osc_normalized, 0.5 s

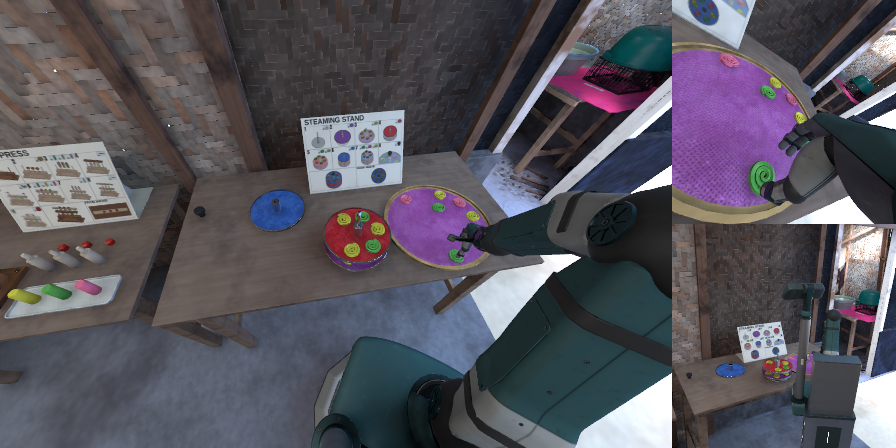R 540 -19 64, 0 0 -100, 100 -8 0, 53, tips 15 12 124, 21 81 126, 4 81 125. Base. Head 24 53. Camera 8 203 709, 55 25 -80, 41 -91 0

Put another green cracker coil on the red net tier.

[-0.006, -0.015, -0.074, 0.000, 0.000, 0.000, -0.11, 0.000, 0.000, 0.000, 0.000, 0.000, 0.000, 0.000, 0.000, 0.000, 0.000, 0.000, 0.000, 0.000, 0.000]
